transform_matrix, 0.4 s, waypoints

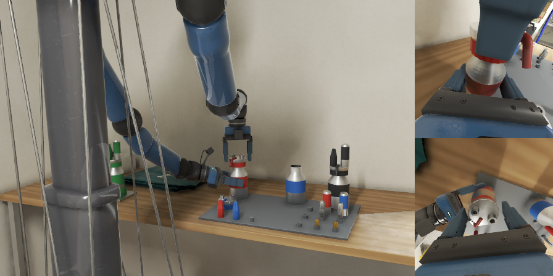R 633 -21 1002, 0 0 -100, 55 -84 0, 78. L 633 -23 915, 58 -77 -26, -80 -60 0, 71. Base. Camera -775 -730 1338, 85 51 -16, 51 -86 -3
right matrix: 0.838 0.546 0.000 0.633 0.546 -0.838 0.002 -0.021 0.001 -0.002 -1.000 1.002; gripper: 0.078
left matrix: 0.155 -0.799 0.581 0.633 -0.206 -0.601 -0.772 -0.023 0.966 0.000 -0.257 0.915; gripper: 0.071
base: 0.000 0.000 0.000

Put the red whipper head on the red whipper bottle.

right matrix: 0.619 0.785 -0.001 0.633 0.785 -0.619 0.002 -0.021 0.001 -0.002 -1.000 1.023
left matrix: 0.156 -0.799 0.580 0.633 -0.208 -0.601 -0.772 -0.023 0.966 -0.001 -0.260 0.915; gripper: 0.060
